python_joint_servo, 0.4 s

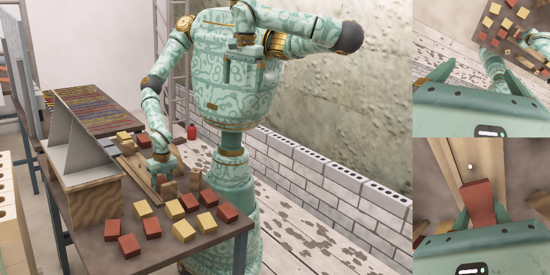R joints 48 6 -87 61 74 -81 10, 407 -26 46, 1 0 -100, -97 26 -1, 50. L joints 117 65 -92 130 153 -122 108, 317 264 504, 0 0 -100, 0 -100 0, 110. Torso joints 472. Base. Camera 1200 895 800, -69 -60 -41, -67 75 2
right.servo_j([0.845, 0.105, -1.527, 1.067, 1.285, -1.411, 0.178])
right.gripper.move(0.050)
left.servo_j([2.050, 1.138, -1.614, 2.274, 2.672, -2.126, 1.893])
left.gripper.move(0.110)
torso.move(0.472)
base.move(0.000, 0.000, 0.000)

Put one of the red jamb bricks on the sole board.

right.servo_j([0.838, 0.094, -1.525, 1.039, 1.277, -1.394, 0.167])
right.gripper.move(0.065)
